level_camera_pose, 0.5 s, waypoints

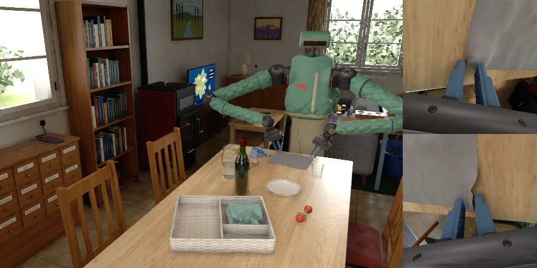R 532 789 2175, 38 91 -18, -82 42 39, 16. L 741 790 2075, -39 90 18, -82 -43 39, 16. Base. Camera 811, 0 30 95, 100 0 0
R633697794538591482418542539016 L685698769461590518418457539016 B500500500

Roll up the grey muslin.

R631689795530594487412533535016 L687689769470594515417467546016
